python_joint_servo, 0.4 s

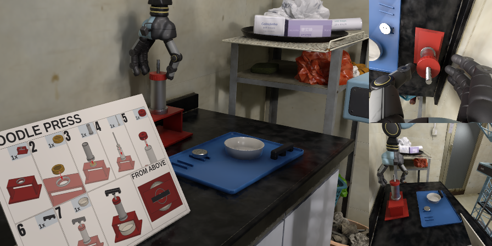R joints 7 50 13 76 -12 53 -3, 882 19 237, 5 1 -100, 98 20 5, 72, tips 0 -49 176, 30 58 178, 0 47 178, -30 59 178. Torso joints 611. Camera -167 1133 537, 61 -73 -30, -77 -64 1
arm.servo_j([0.115, 0.872, 0.228, 1.324, -0.209, 0.920, -0.046])
arm.gripper.move(0.072)
arm.move_thumb(0.000, -0.049, 0.176)
arm.move_index(0.030, 0.058, 0.178)
arm.move_middle(0.000, 0.047, 0.178)
arm.move_ring(-0.030, 0.059, 0.178)
torso.move(0.611)

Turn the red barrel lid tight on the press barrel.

arm.servo_j([0.220, 0.908, 0.406, 1.305, -0.350, 0.970, -0.710])
